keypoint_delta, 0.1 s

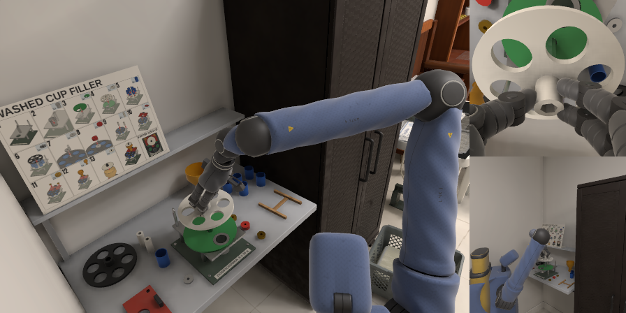R -149 618 734, -39 89 26, -55 0 -84, 19, tips 0 -22 176, 15 19 178, -15 21 178. Base. Camera 838, -5 54 84, 100 10 0

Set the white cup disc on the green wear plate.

R500501502491500484508499509t500518492i500485494m500484494 B500500500
